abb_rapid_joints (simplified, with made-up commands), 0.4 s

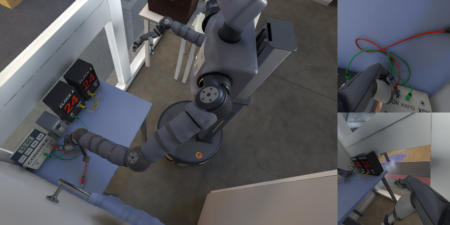R joints -16 19 23 106 79 -67 -1, 417 -269 91, 5 81 -58, 100 -7 0, 96, tips 15 -12 123, 21 106 124, 4 106 125, -13 107 122, -28 104 102. L joints 57 41 -79 59 53 -35 -109, 709 381 41, 85 37 -36, 16 48 86, 9, tips 15 -30 125, 15 -63 126, 6 -44 74, -10 -40 66, -21 -39 60. Torso joints 634. Base. Camera 232 559 1052, -2 -42 -91, -99 -14 9
T_ROB_R: MoveAbsJ [-15.6,19.0,22.8,106.0,78.9,-66.7,-0.5], v10, fine, tool0;
T_ROB_R: g_MoveTo 96.0;
T_ROB_R: Set_thumb [15.0,-12.0,123.1];
T_ROB_R: Set_index [21.1,105.6,124.2];
T_ROB_R: Set_middle [4.0,106.3,125.3];
T_ROB_R: Set_ring [-12.5,106.7,121.6];
T_ROB_R: Set_little [-28.1,104.4,102.2];
T_ROB_L: MoveAbsJ [56.8,40.6,-79.4,59.5,52.7,-35.5,-109.2], v10, fine, tool0;
T_ROB_L: g_MoveTo 8.7;
T_ROB_L: Set_thumb [15.0,-29.8,124.6];
T_ROB_L: Set_index [15.3,-63.4,125.6];
T_ROB_L: Set_middle [6.2,-43.5,74.1];
T_ROB_L: Set_ring [-10.2,-40.4,65.7];
T_ROB_L: Set_little [-21.5,-39.0,59.7];
Set_torso [634.3];
Set_base [0.0,0.0,0.0];

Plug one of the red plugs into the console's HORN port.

T_ROB_R: Set_thumb [14.9,-12.0,123.1];
T_ROB_L: MoveAbsJ [56.8,40.5,-79.4,59.2,53.0,-35.4,-109.5], v10, fine, tool0;
T_ROB_L: g_MoveTo 0.0;
T_ROB_L: Set_thumb [15.0,-35.8,124.6];
T_ROB_L: Set_index [16.3,-57.4,125.6];
T_ROB_L: Set_middle [6.2,-44.1,73.5];
T_ROB_L: Set_ring [-10.3,-40.4,65.3];
T_ROB_L: Set_little [-21.3,-39.1,59.8];
Set_base [0.1,0.0,0.0];
